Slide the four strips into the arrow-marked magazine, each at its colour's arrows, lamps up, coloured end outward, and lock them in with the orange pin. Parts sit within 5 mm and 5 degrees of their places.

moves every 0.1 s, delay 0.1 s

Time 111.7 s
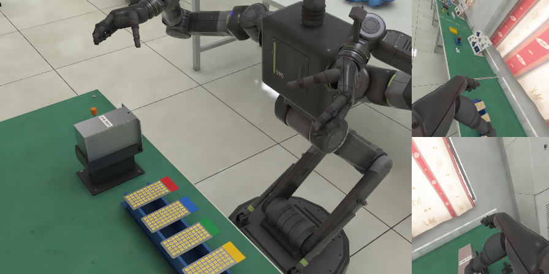C537 R438651557486547413401484507096t515488623i521606624m504606625r487607622l472604602e477684657 L551638455410539479467472590096t515512623i521394624m504394625r487393622l472396602e651638457

hold
B498504499
B494513498
R501499499 B488527497
B482540495
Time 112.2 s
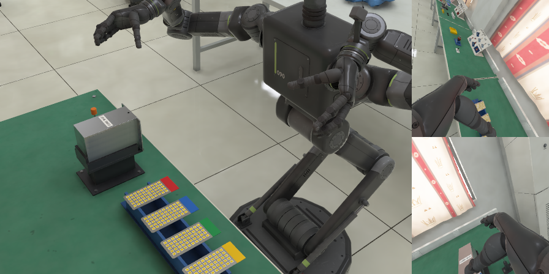C537 R439652557486547413401485508096t515488623i521606624m504606625r487607622l472604602e479684656 L552637454411539479467473590096t515512623i521394624m504394625r487393622l472396602e653638456

B478550493
B475556492
B475558493
B475556493
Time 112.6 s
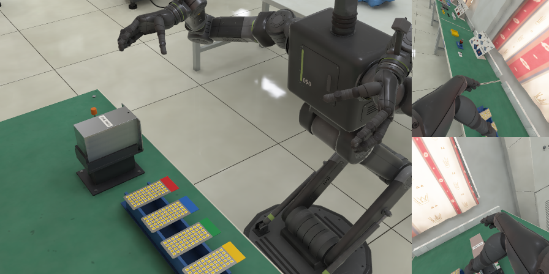C537 R459651545484547413402484509096t515488623i521606624m504606625r487607622l472604602e497684646 L570638441410539481469472591096t515512623i521394624m504394625r487393622l472396602e668640443

B478550493
B482541494
B487530496
B493516498
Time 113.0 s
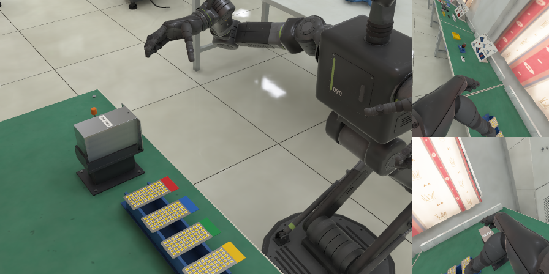C537 R477651536482547414402484511096t515488623i521606624m504606625r487607622l472604602e518684636 L587638429409539483471472591096t515512623i521394624m504394625r487393622l472396602e684638429

hold
hold
hold
hold
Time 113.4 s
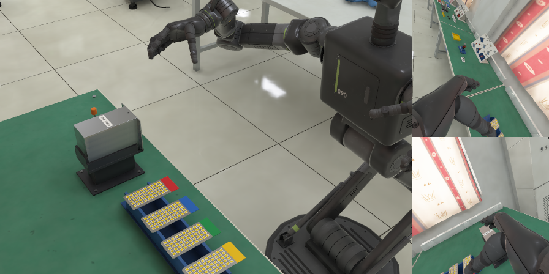C537 R478652536482547413402485512096t515488623i521606624m504606625r487607622l472604602e522684634 L587638429410539483471473592096t515512623i521394624m504394625r487393622l472396602e688637427

hold
hold
hold
hold
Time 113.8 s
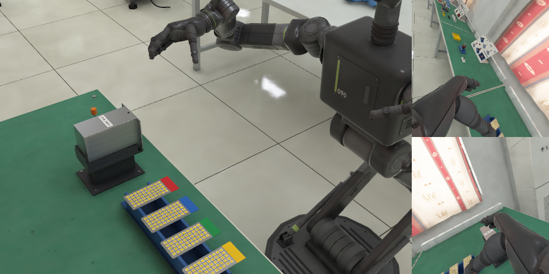C537 R479651535482547414402484512096t515488623i521606624m504606625r487607622l472604602e522684633 L588638428409539483471472591096t515512623i521394624m504394625r487393622l472396602e687638426

hold
R501503499499501498500t500506501i500494501m500494500r500494500l500496502
R503507497497503496500t500511501i500489501m500488500r500488500l500491504
R506514495494506492500t500511501i500488501m500488500r500488500
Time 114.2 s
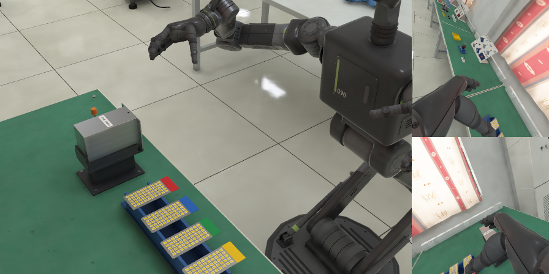C537 R479652535482547413402486513095t515492624i521601625m504603625r488603622l472601604e522684633 L587638428410539483471472591096t515512623i521394624m504394625r487393622l472396602e687638426

R508520493491509489500t500512500i500488500m500488500r500488500l500496502
R510524491489510487500t500512500i500489500m500488500r500488500l501494503
R511526491489511486500t500512500i500490500m500488500r500488500l501489503
R511527491489511486500t500512500i500489500m500488500r500488500l500485502
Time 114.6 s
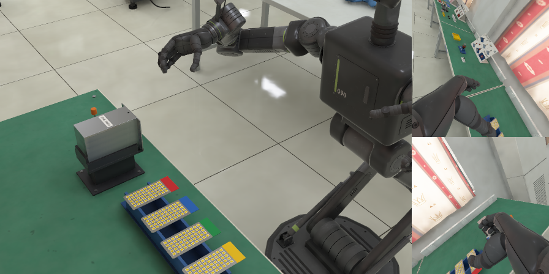C537 R482659532478539410403502524063t515507624i521585626m504586625r488586622l472593608e522689631 L587638428410539483471472591096t515512623i521394624m504394625r487393622l472396602e687638426

R511527491489511486500t500511500i500489500m500488500r500488500l500487500
R511527490489511486500t500510500i500489500m500489500r500490500l500489500
R511526490488512485500t500508500i500494500m500495500r500495500l500495500
R511527490488512485500t500502500i500496500m500497500r500497500l500495500
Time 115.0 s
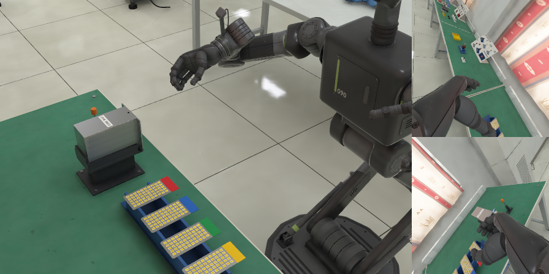C537 R486669529471530409410524536036t515521625i521572626m504571625r488572622l473575609e522697625 L587638428410539483471472591096t515512623i521394624m504394625r487393622l472396602e687638426

R511527491489512485500t500499500m500499500
R511527490489511486500t500504499i500496499m500497499
R511526490489511485500t500502500i500500499m500499500
R511527490489511485500i500501500e505518482
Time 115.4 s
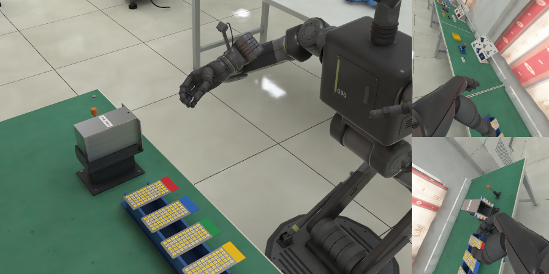C537 R490679525462523410423546544029t515524624i521568625m504569625r488570622l472572609e523707616 L587638428410539483471472591096t515512623i521394624m504394625r487393622l472396602e687638426

R512526491489511485500e502508489
R512527491488511486500e500501495
R511526491488511486500e498500495
R511526491489511486500e497500494
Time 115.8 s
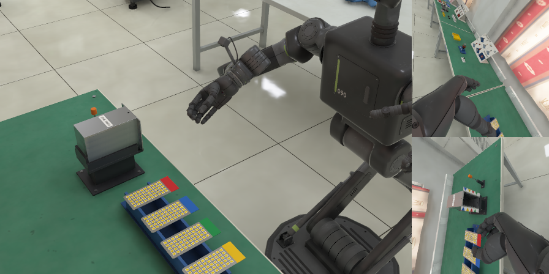C537 R494689522453517413441566545030t515524624i521570625m504569625r488570622l472572609e524711611 L588638428410539483471472591096t515512623i521394624m504394625r487393622l472396602e687638426

R511525490489511485500e497499493
R511525490488511485500e497499493
R511526490488511485500e497499494
R511527491489511485500e497499494
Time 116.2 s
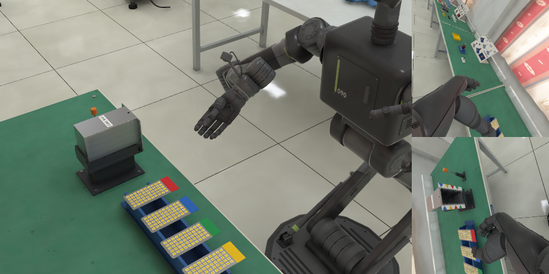C537 R498699518444514419461582541030t515524624i521570625m504569625r488570622l472572609e523711609 L588638428410539483471472591096t515512623i521394624m504394625r487393622l472396602e687638426

R511526490489511485500e497499493
R511525491489511485500e499501493
R510523491489510487500e500503493
R508517493492508490500e500502495
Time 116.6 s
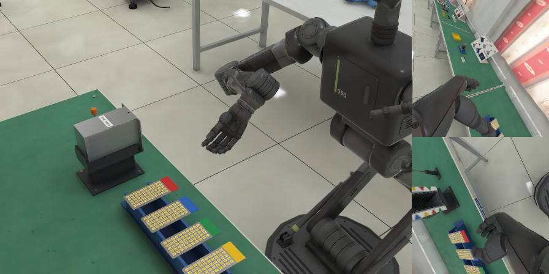C537 R502709515435515426484593533030t515524624i521570625m504569625r488570622l472572609e523711606 L588638428410539483471472591096t515512623i521394624m504394625r487393622l472396602e687638426

R505512496495505493500e499500497
hold
R500502500499501498500
hold
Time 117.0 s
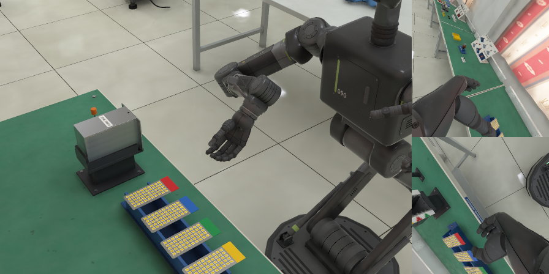C537 R504713513431515429493596527030t515524624i521570625m504569625r488570622l472572609e522712605 L588638428410539483471472591096t515512623i521394624m504394625r487393622l472396602e687638426

hold
hold
hold
hold
R499499501
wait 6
R500501495t500503500i500499500m500499500r500498500l500498500
R500502487t500508498i500496499m500498499e494496487
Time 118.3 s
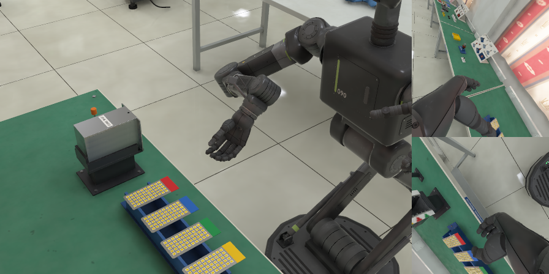C537 R504713513431516429494596527030t515524624i521570625m504569625r488570622l472572609e522712605 L588638428410539483471472591096t515512623i521394624m504394625r487393622l472396602e687638426

R501504472t500502500i500499500m500499500e486489474
R502506459t500506499i500497500m500498500e480480462
R503508448t500499500i500501500m500500501e479477450
R504509442t500497500i500500501e482474445
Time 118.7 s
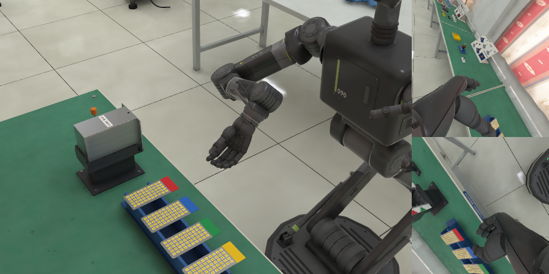C537 R505714504431515429493596527023t515529624i521567625m504567625r488568622l472570609e518708596 L588638428410539483471472591096t515512623i521394624m504394625r487393622l472396602e687638426

R504509440t500496501i500501500e486471442
R505509441e491468442
R505511444500500500500e497472445
R506514447e502475447
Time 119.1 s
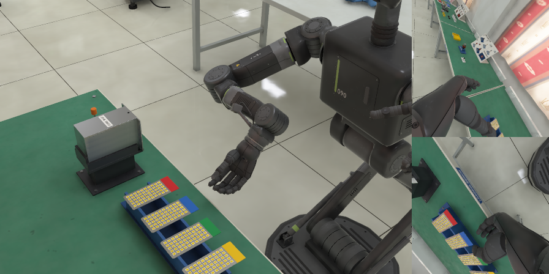C537 R506718482431515429493596527026t515526624i521567625m504568626r488568622l472570609e513698575 L587638428410539483470472591096t515512623i521394624m504394625r487393622l472396602e687638426

R508516452500500499500e506477452
R508516457e509484458
R507512468
R505509480
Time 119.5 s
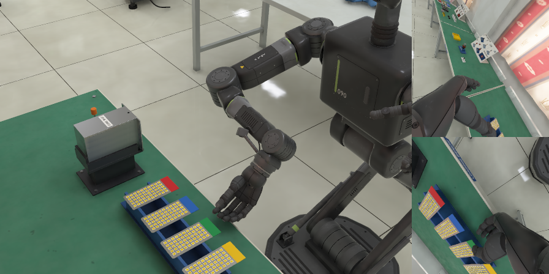C537 R509724462430515430493596527026t515526624i521567625m504568626r488568622l472570609e515689556 L587638428410539483471472591096t515512623i521394624m504394625r487393622l472396602e687638427

R503504491
hold
hold
hold
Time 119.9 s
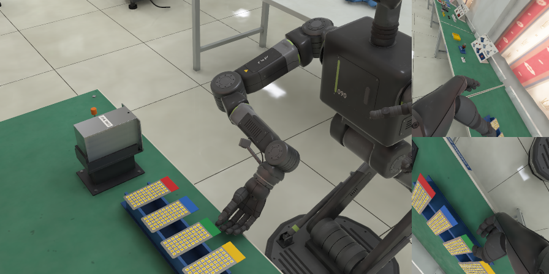C537 R510726457431515430494596527026t515526624i521567625m504568626r488568622l472570609e517690551 L587638428410539483471472591096t515512623i521394624m504394625r487393622l472396602e687638427

hold
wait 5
R495498498t500503500i500498500m500496499r500497500l500497500
R491498495t500506500i500496500m500494499r500495500l500495500
R485498491i500496500m500494500r500495500l500495500
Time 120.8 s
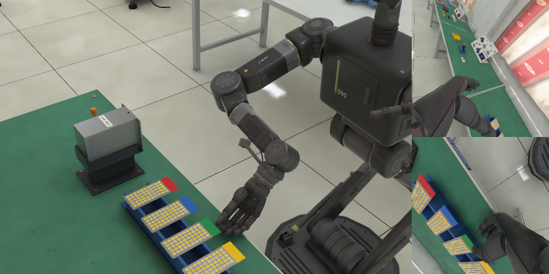C537 R510726457431516430494596527025t515527624i521567625m504567626r488567622l472569609e517690551 L587638428410539483471472591096t515512623i521394624m504394625r487393622l472396602e687638427

R483499489t500505500i500496500m500495500r500495500l500495500
R484500490t500505500i500496500m500495500r500495500l500495500
R488500492t500505500i500496500m500495500r500495500l500495500
R493500496t500505500i500496500m500495500r500495500l500495500
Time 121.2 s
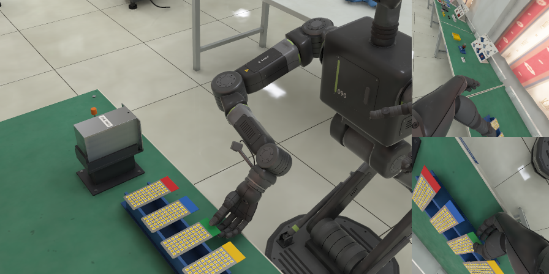C537 R504726453430515430494596527012t515534625i521562625m504559625r488560622l472562609e518689549 L587638428410539483471472591096t515512623i521394624m504394625r487393622l472396602e687638427

Rt500505500i500495500m500495500r500495500l500495500
Rt500505500i500495500m500495500r500494500l500495500
Rt500505500i500495500m500496500l501495500
Rt500501500i500495500
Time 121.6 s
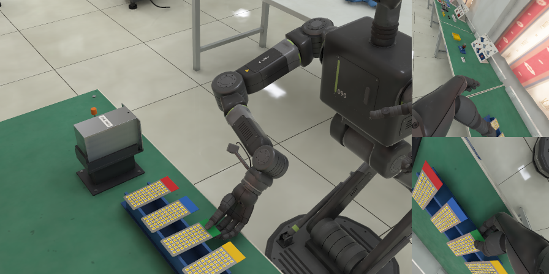C537 R502726451431515430494596527000t515540625i521556625m504553626r488554622l472556609e518689549 L587638428410539483471472591096t515512623i521394624m504394625r487393622l472396602e687638427

Rt501513495i500494498m500497498r500496500l500496500
Rt503526488i499489494m500494496
Rt504535481i499484491m501492495
Rt504532483i498483492r501495498
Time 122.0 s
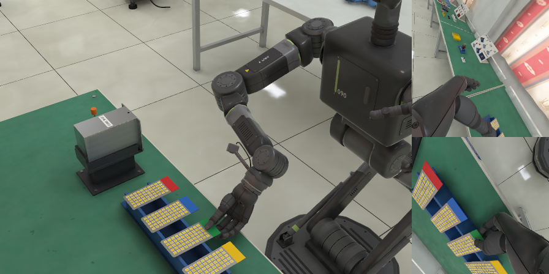C537 R502726451431515430494596527000t516542624i521555626m504552625r487549622l472551609e518689549 L587638428410539483471472591096t515512623i521394624m504394625r487393622l472396602e687638427

Rt503530484i497482492m501490495r501494497
Rt502530484
R501497502r501496498
R503492503
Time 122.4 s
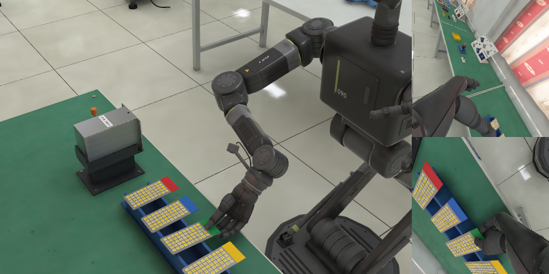C537 R502726451431515430494596527000t518544624i523555625m504551625r487548622l472550609e518689549 L587638428410539483471472591096t515512623i521394624m504394625r487393622l472396602e687638427

R508486510
R515482521
R515482535t499530484i495482491r501496498
R509485547
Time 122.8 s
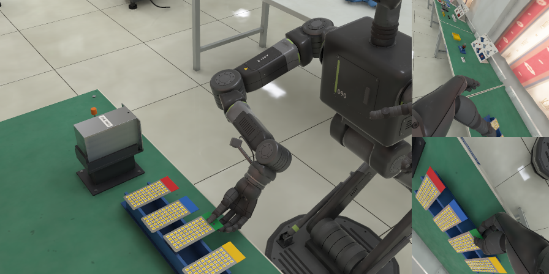C537 R505722455431516430494596527000t519543624i525555625m504551625r488548622l472550609e516688551 L587638428410539483471472591096t515512623i521394624m504394625r487393622l472396602e687638427

R499489556
R491492559e483494552
R486495559e485493555
R484495559e489492558
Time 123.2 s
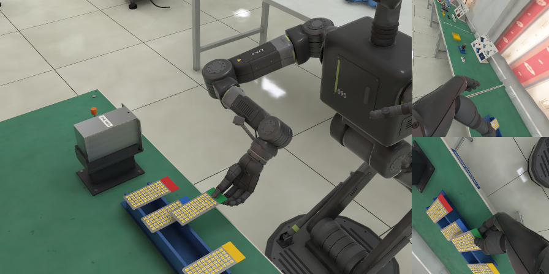C537 R506718474431516429494596527000t518544624i522555625m504550625r488546621l472550609e510686567 L587638428409539483471472591096t515512623i521394624m504394625r487393622l472396602e687638427

R484496558t498529484i498480491r500498499e493494560
R484495558e498492562
R484496558e502491564
R484496559e507489566
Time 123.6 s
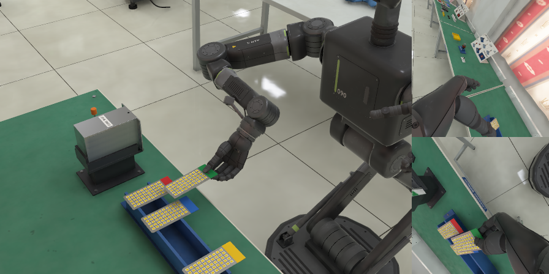C537 R500717495431516429494596527000t517544624i521556625m504550625r488546621l472550609e507683589 L587638428409539483471472591096t515512623i521394624m504394625r487393622l472396602e687638426

R484496557e512487566
R483496557e518486567
R481496556e524484565
R478498553e528484561
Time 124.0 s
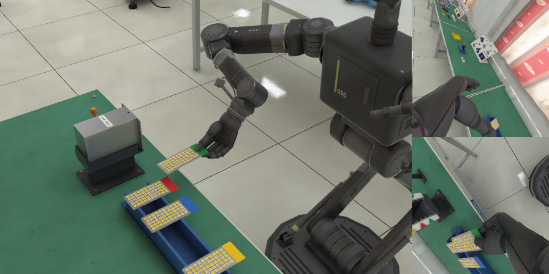C537 R494715517431515429494596527000t517544624i521556625m504550625r488546621l472550609e511679615 L587638428409539483471472591096t515512623i521394624m504394625r487393622l472396602e687639426

R475498549t497529485r500499499e530483555
R472499546e531484548
R471499544
R472499541
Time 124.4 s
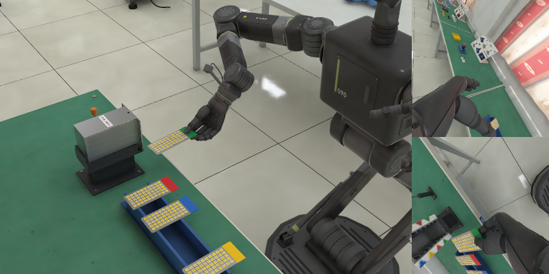C537 R485715536431515430494596527000t517544624i521556625m504551625r488546621l472550609e521673636 L587638428409539483471472591096t515512623i521394624m504394625r487393622l472396602e687639426

R477500534
R482500525
R490500513
hold
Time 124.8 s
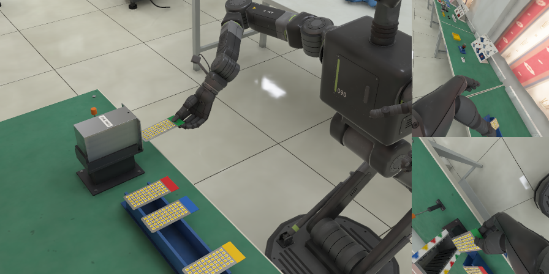C537 R476714550431515430494596527000t517544624i521556626m504551625r488546621l472550609e531669647 L588638428409539483471472592096t515512623i521394624m504394625r487393622l472396602e687638426

hold
R499499500
Rt496528485i499479490
hold
hold
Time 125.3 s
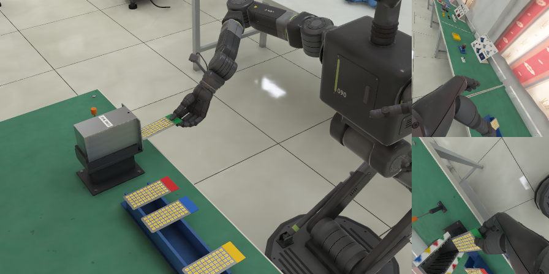C537 R475714551431515430494596527000t517544624i520556625m504551625r488546621l472550609e532668648 L587638428410539483471472591096t515512623i521394624m504394625r487393622l472396602e687638426

hold
R500500499
R500500498
hold
hold
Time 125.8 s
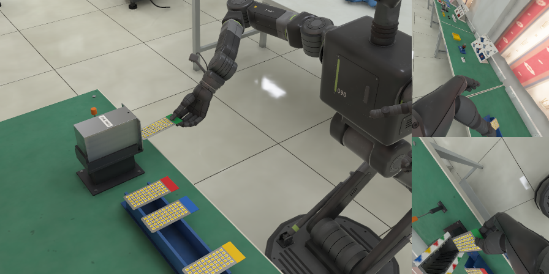C537 R475714551431515430494596527000t516544624i519556625m504551625r488546620l472550609e532668648 L587638428410539483471472591096t515512623i521394624m504394625r487393622l472396602e687638426

hold
hold
Rt496528485r500500501
hold
hold
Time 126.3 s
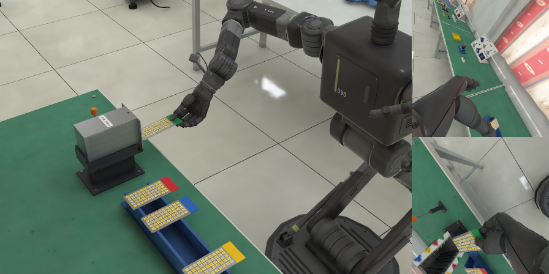C537 R475714551431515430494596527000t516544624i519556625m504551625r488547621l472550609e531668647 L587638428410539483471472591096t515512623i521394624m504394625r487393622l472396602e687638426

R499500499500500501500t496528485r500501500
R499499499501501503500
R498499497502501505500
R497498496503502508500t495528485r501497498
